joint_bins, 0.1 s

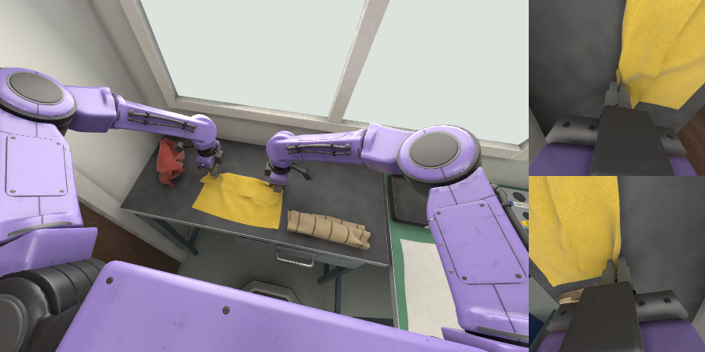R joints 98 -5 49 73 -47 -64 -6, 486 44 814, -3 0 -100, 100 -2 -3, 8. L joints 110 39 32 94 -56 -55 -38, 501 280 814, -3 0 -100, -100 2 3, 4. Torso joints 775. Base. Head 12 58. Camera 117 14 1477, 52 11 -85, 21 -98 0

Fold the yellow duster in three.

128 128 128 128 128 128 128 12 128 128 128 128 128 128 128 16 128 128 128 128 128 128
